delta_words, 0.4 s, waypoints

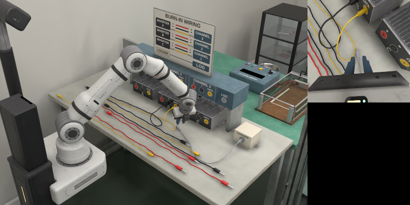R 136 1112 1591, -13 90 41, 95 0 30, 22. Camera 1173, 0 53 85, 100 1 0

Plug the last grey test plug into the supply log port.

R left 7 down 46 away 8 ccw 4
